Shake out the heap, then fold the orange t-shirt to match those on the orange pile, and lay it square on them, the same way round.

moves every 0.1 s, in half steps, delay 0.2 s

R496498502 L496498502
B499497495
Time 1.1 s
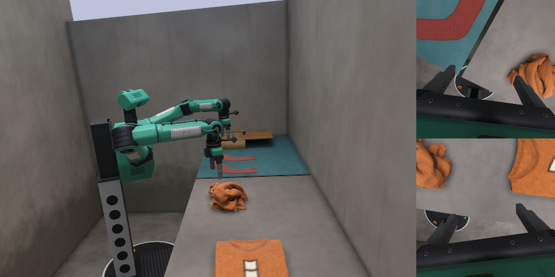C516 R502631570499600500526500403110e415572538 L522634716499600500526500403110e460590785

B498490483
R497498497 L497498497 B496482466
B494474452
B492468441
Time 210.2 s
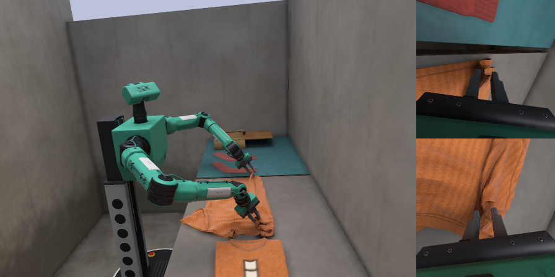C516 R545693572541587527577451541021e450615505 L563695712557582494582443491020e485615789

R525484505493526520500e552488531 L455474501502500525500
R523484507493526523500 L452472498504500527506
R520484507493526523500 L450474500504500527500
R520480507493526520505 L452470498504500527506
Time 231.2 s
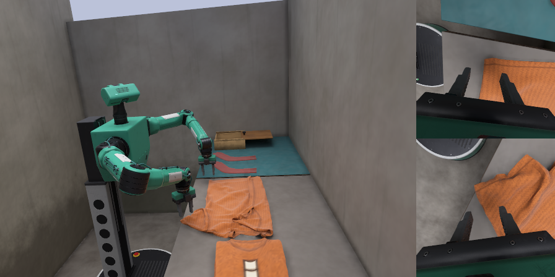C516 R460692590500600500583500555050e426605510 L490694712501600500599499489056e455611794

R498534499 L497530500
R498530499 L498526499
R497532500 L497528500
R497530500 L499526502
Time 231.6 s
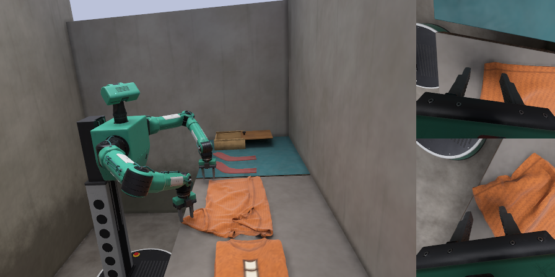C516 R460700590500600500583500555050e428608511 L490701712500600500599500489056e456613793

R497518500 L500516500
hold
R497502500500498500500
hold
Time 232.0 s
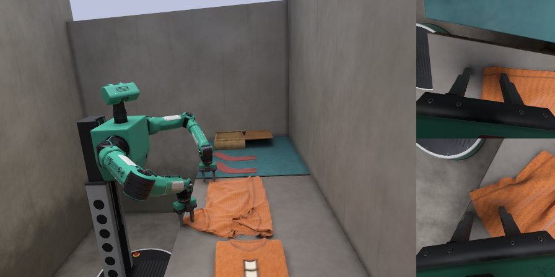C516 R460705590500600501583499555050e429611512 L490706712501600500599499489055e457615792

hold
hold
R500502500499500502493 L500500500502500501491
R502502501499500502486 L502500501502500501483
R503502503 L503502500
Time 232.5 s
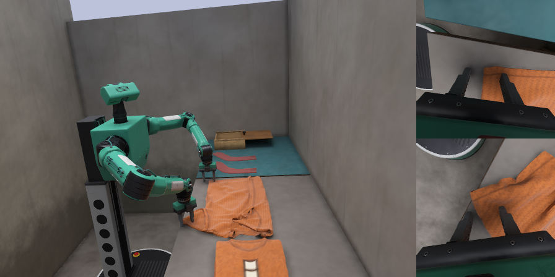C516 R460705590501600501583499556050e428611512 L490706712501600500599499489055e457615792

R500502503500500500490 L503502500499500502492
R500502503500500500490 L503502500
R500500503499500502495 L503502500500500500490
R503502503 L503502500500500500490
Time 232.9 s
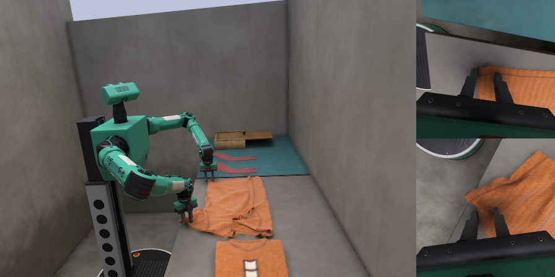C516 R461705591501600501583499556026e429611512 L491706712501600500599499489030e457615792

R503502503500500500492 L502502501502500501494
L504502501
R502502501500500500495 L503502500500500500494
R503502503 L503502500
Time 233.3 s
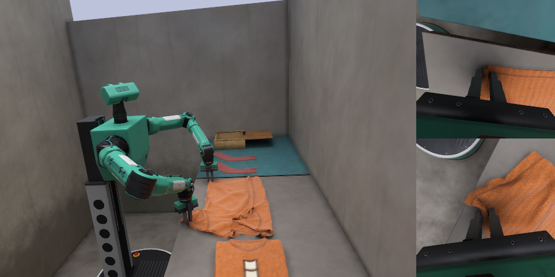C516 R461705592501600501583499556013e430611513 L492706712501600500599499489014e457615792

R503502503499500502495 L502502501502500501495
R503502503 L503502500
R503502503 L503502500
hold
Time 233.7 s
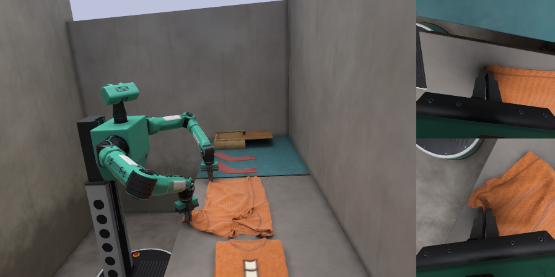C516 R462705592501600500583499556004e431611513 L493706712501600500599499489004e458615791

hold
hold
R502480501500510503500 L502490501500498503500
R504458501502520507500 L502480501501498508500
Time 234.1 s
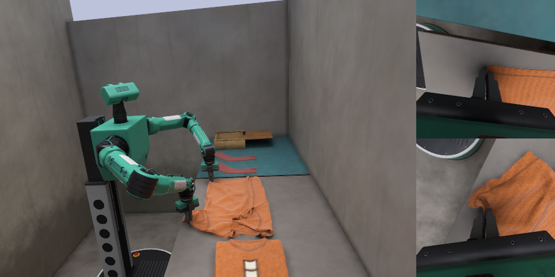C516 R462705592500600500583500556004e432611514 L493706712500600500599500489004e458615791

R508448499501522508500 L503474500501500511500
R513448498501522508500 L503472500502500510500
R520448498502524510500 L507472501501500508500
R524452497502524510500 L509474502499500510500
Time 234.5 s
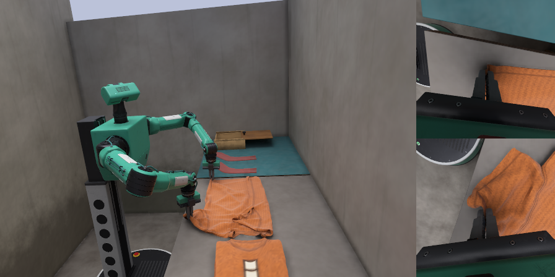C516 R464697592496600501589503545003e431609513 L494702712494600501599506490004e459614790

R529454496501522508500e509476508 L512474502501500511500
R534456497501522508500 L513476500502500510500
R538460496501522508500 L516478500502500510500
R542462494501522508500 L517478501501500511500
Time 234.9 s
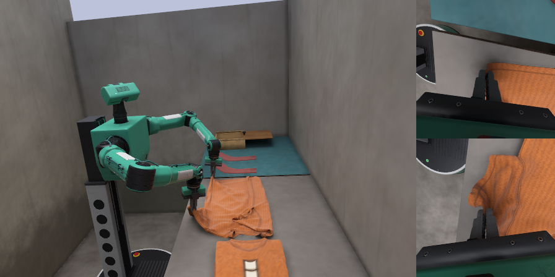C516 R470687591489599503595509529003e431604513 L497697712487599501599513490004e460612789

R545466494501524508500 L519480503501500511500
R548470493501524508500 L519484503501500508500
R551474493501522508500 L520486501501500508500e518494479
R552478494501522508500 L520486501502500510500e519494477
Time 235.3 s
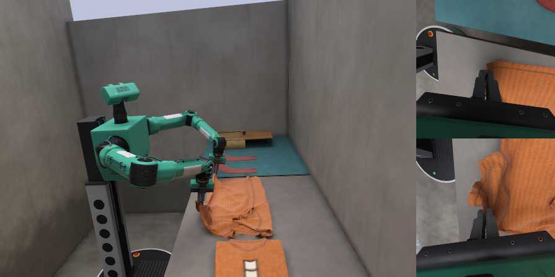C516 R480679590483598506598516512003e434601515 L501692712479598502597521490003e463611786

R553484493501522508500 L521490503502500510500e518494479
R553488493501522508500e527502523 L521492503501500508500
R555490491501522508500e529500525 L523492501499500510500
R556496493500524506500e531502529 L521496503501500511500e520508473
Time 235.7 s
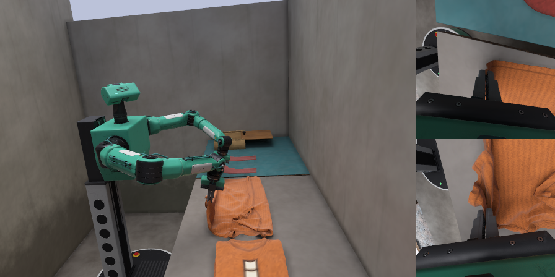C516 R492675588478597510597523496003e439600519 L506690713472596503595528490003e466609782

R553504493500524506500e534510531 L521502503502500510500
R552506492501522508500e529512530 L521504503502500510500
R551510493501522508500 L521502503501500508500
R548516493501522508500 L519508503501500508500
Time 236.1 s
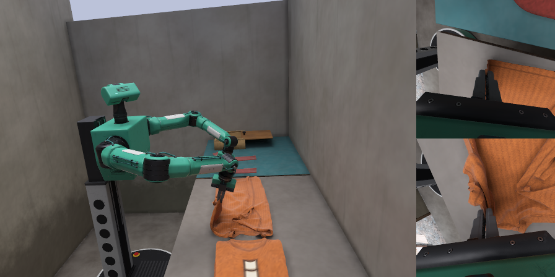C516 R505675587474595515593529479003e444601524 L511690713465593504593536491003e470610778

R546518495501522508500 L518506500501500508500
R542524494499522507500 L516512500501500511500
R538530496500524506500 L514514502501500511500
R534532494502524507500 L514516502502500510500
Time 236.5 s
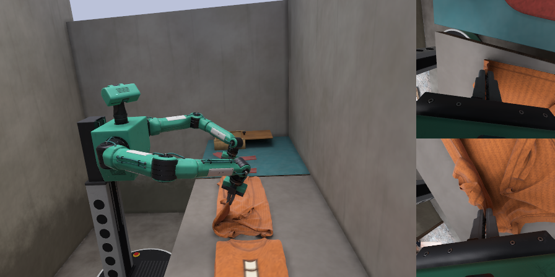C516 R516679585470593520586536464003e451604531 L516692713458591504590542491003e473612772

R528536495501522508500e524526536 L512516502501500508500
R525538498501522508500 L509518502501500508500
R521542497499522507500 L507522501502500510500
R515546497499522507500 L504524501502500510500
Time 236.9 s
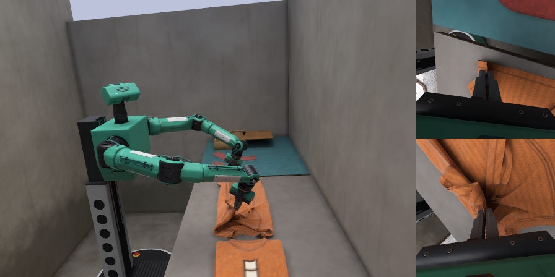C516 R523687584468591527576541450004e456610537 L519696713451587505586549491003e476615766

R510544498502524507500 L503520500501500508500
R504542498502522507500 L500520500501500508500
R500524500499512504500 L497512500
R499506502499504502500
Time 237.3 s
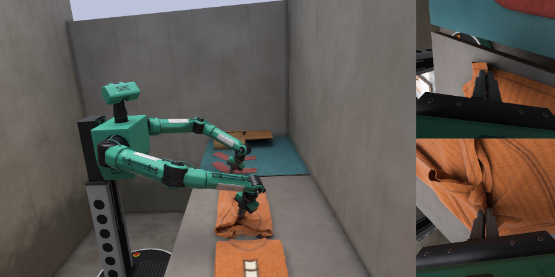C516 R527697584468589533564546438004e459617543 L521701713445583505583556492003e479619760

R497498500 L499498502500500500500
hold
hold
hold
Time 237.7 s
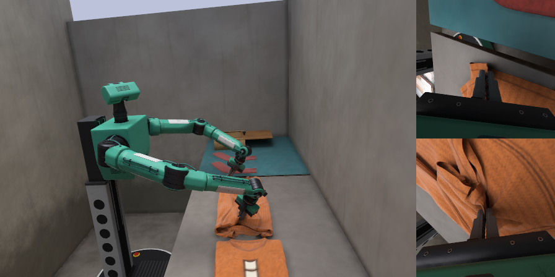C516 R527699584468589534561547436004e459620544 L521702714443582506582557492003e479621758

L497498500
hold
R503498503
R510498506 L500500500
R515498507
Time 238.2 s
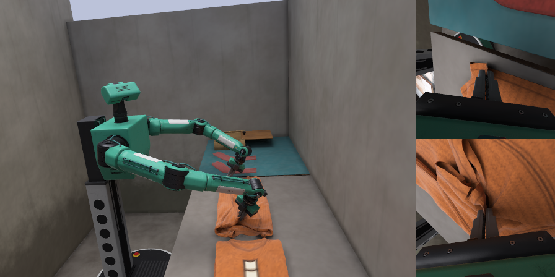C516 R527699584468588534561547436004e459620544 L521702713443582506582557492003e479621758

R518498507 L500502500
R518498507 L500502500
R518496507 L500500500
R513496506 L500500500
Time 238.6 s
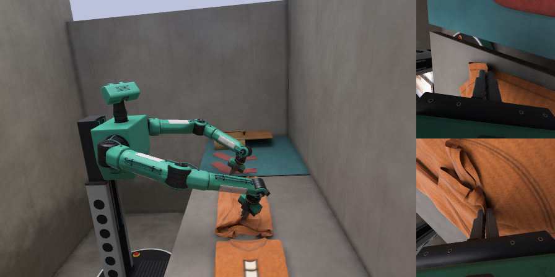C516 R531699585468588534561547436004e461621548 L521703713443582506582557492003e479621757

hold
L497498500
hold
hold
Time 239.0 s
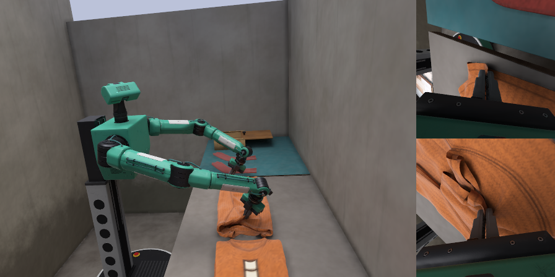C516 R534699586468588534561547436004e464622553 L522703713443582506582557492003e480621757

hold
hold
R497498500 L497498500500500500513
hold
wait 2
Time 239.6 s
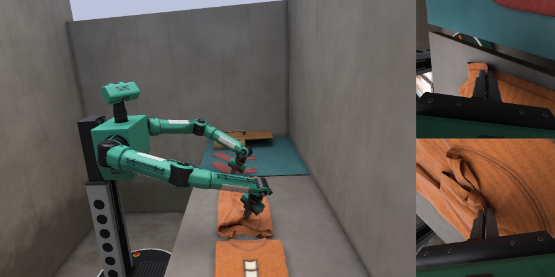C516 R534699586468589534561547436004e463622553 L522703713443582506582557492011e480621757

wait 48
L508478499
L520456498500500500504
L524446497
L520452496498502499503
